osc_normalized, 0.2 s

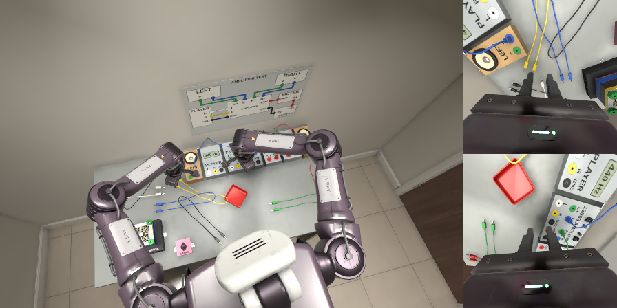R 537 -137 967, 7 -9 -99, 94 34 4, 27. L 547 175 948, 5 8 -100, -86 51 0, 27. Base. Camera 72 44 2067, 44 -11 -89, -24 -97 0

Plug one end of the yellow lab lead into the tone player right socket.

[0.018, 0.024, -0.007, -0.006, 0.005, 0.000, 0.51, 0.018, 0.023, -0.015, -0.006, 0.005, 0.000, 0.51, 0.127, 0.192, -0.039]
